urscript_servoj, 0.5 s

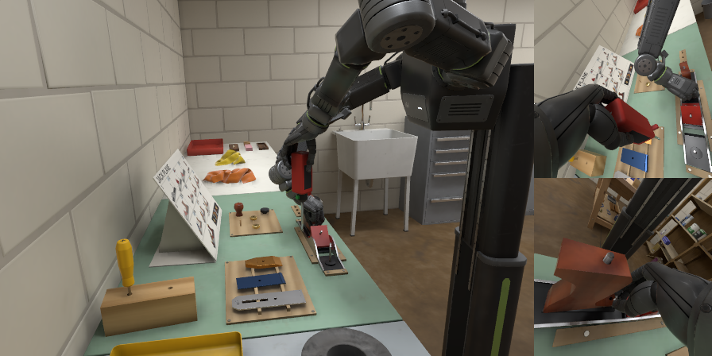R joints 68 17 -116 67 117 -71 -119, 390 -91 896, -2 -9 -100, -95 32 -1, 5, tips 13 30 104, 20 48 105, 5 48 105, -8 34 53, -18 33 48. L joints 112 47 -129 132 48 -40 68, 426 96 1138, -2 -2 -100, -79 61 0, 35, tips 6 -15 104, 19 -61 105, 6 -63 105, -10 -63 102, -24 -58 92. Torso joints 922. Base. Camera 427 993 1357, 10 -96 -27, -100 -9 -3
servoj([1.1785, 0.2935, -2.0288, 1.1678, 2.0351, -1.2349, -2.0818]) # right
rq_move(239) # right
set_thumb([0.013, 0.030, 0.104]) # right
set_index([0.020, 0.048, 0.105]) # right
set_middle([0.005, 0.048, 0.105]) # right
set_ring([-0.008, 0.034, 0.053]) # right
set_little([-0.018, 0.033, 0.048]) # right
servoj([1.9532, 0.8198, -2.2594, 2.3036, 0.8376, -0.6993, 1.1950]) # left
rq_move(144) # left
set_thumb([0.006, -0.015, 0.104]) # left
set_index([0.019, -0.061, 0.105]) # left
set_middle([0.006, -0.063, 0.105]) # left
set_ring([-0.010, -0.063, 0.102]) # left
set_little([-0.024, -0.058, 0.092]) # left
set_torso([0.922])
set_base([0.000, 0.000, 0.0000])

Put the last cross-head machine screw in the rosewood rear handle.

servoj([1.1789, 0.2933, -2.0282, 1.1669, 2.0352, -1.2359, -2.0822]) # right
rq_move(255) # right
set_thumb([0.013, 0.033, 0.103]) # right
set_index([0.020, 0.047, 0.105]) # right
set_middle([0.005, 0.047, 0.104]) # right
set_ring([-0.008, 0.034, 0.052]) # right
servoj([1.9560, 0.8200, -2.2592, 2.3050, 0.8404, -0.7003, 1.1942]) # left
rq_move(191) # left
set_thumb([0.016, -0.058, 0.085]) # left
set_index([0.017, -0.037, 0.096]) # left
set_middle([0.004, -0.048, 0.100]) # left
set_ring([-0.010, -0.056, 0.102]) # left
set_little([-0.023, -0.058, 0.091]) # left
